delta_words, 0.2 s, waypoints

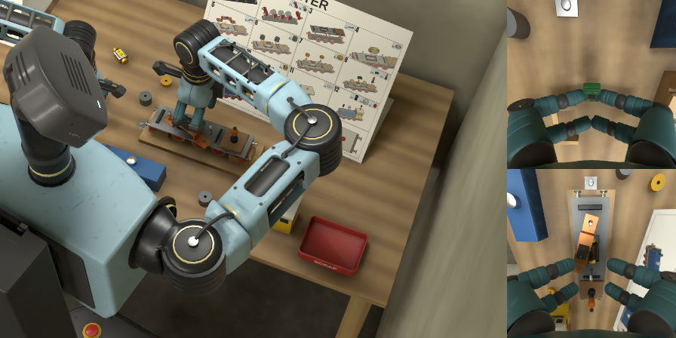R -35 1361 990, 0 100 0, 35 0 94, 35, tips 19 -25 110, 19 25 110, -19 25 109, -19 -25 110. L -265 1445 1048, 0 100 0, -35 0 -94, 13, tips 19 14 109, 19 -14 109, -19 -8 105, -19 7 106. Base. Camera 1459, 5 84 54, 100 -6 0

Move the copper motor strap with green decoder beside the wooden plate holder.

R right 0 open 1t500500501i500500501m500500501r500500500 L right 1 tipaway 0 close 13t500495497i500508495m500500500r500500500 B500500500
